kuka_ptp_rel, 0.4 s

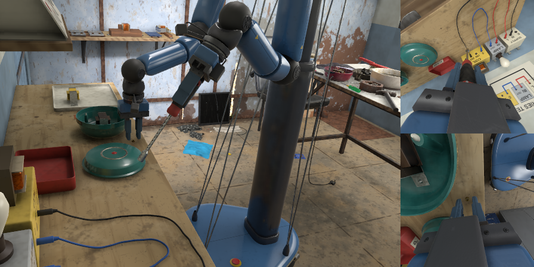R joints -29 19 63 0 -81 117, 481 7 826, 0 0 -100, -100 -3 0, 24. L joints 28 -8 134 8 -89 120, 450 375 1082, 59 16 -79, 42 78 47, 33. Torso joints 803. Base. Camera 710 1100 1350, -36 -84 -41, -93 36 8

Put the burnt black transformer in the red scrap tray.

R: PTP_REL {A1 3.28, A2 -1.13, A3 12.18, A4 0.02, A5 -10.95, A6 -25.07}
R: GRIP(64.1)
L: PTP_REL {A1 -0.16, A2 0.18, A3 -0.24, A4 -0.12, A5 0.00, A6 0.11}
L: GRIP(0.2)
